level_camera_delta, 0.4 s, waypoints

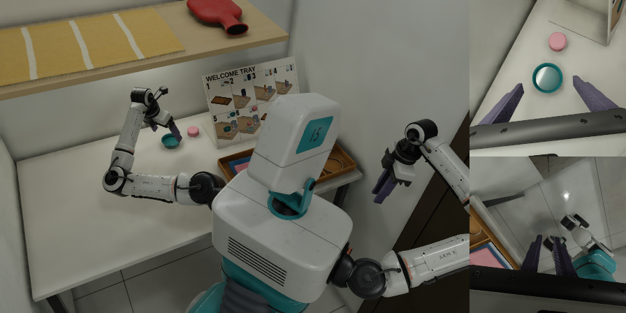R 467 888 780, -15 99 2, -12 0 -99, 25. L -239 1010 1192, 20 91 35, 87 0 -50, 110. Base. Camera 1085, 2 69 73, 100 -3 0

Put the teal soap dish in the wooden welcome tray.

R500500500 L511545521500500500500 B500500500
